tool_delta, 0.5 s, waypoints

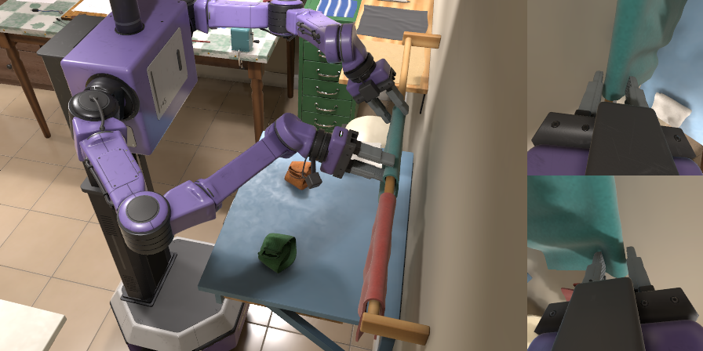R 224 713 753, 94 22 -25, 22 -97 -6, 34. L 277 705 926, 63 76 -17, -74 65 19, 36. Base. Camera 1865, -2 70 72, 100 3 0

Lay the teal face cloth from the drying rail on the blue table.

R500500500500500500499 L500500500500500500498 B500500500
